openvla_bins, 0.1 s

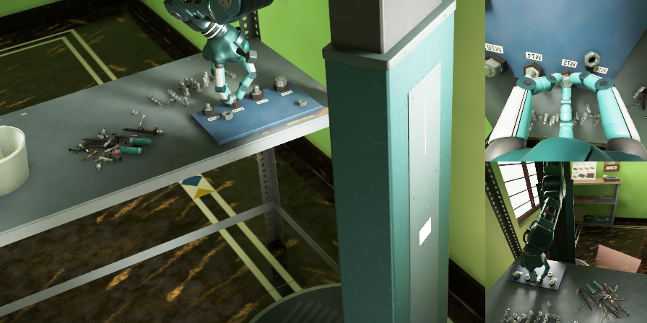R -24 -148 1778, 11 83 54, -98 17 -6, 14, tips 0 -15 152, 14 8 152, -13 8 152. Base. Camera 1566, -12 -84 -54

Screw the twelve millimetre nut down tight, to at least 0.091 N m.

128 128 128 133 163 151 0 128 128 128 128 128 128 128 128 128 128 128 128
